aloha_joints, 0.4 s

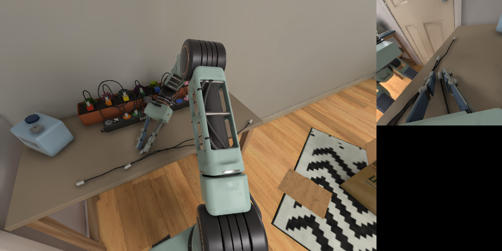R joints 19 54 13 82 27 92 34, 449 81 806, -53 67 -51, 78 62 0, 24. Torso joints 210. Base. Camera -7 100 1348, 63 -30 -71, -43 -90 0
[0.339, 0.939, 0.234, 1.436, 0.467, 1.601, 0.589, 0.17, 0.210, 0.000, 0.000, 0.000]

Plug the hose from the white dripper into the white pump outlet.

[0.338, 0.946, 0.232, 1.435, 0.467, 1.595, 0.586, 0.00, 0.210, 0.000, 0.000, 0.000]
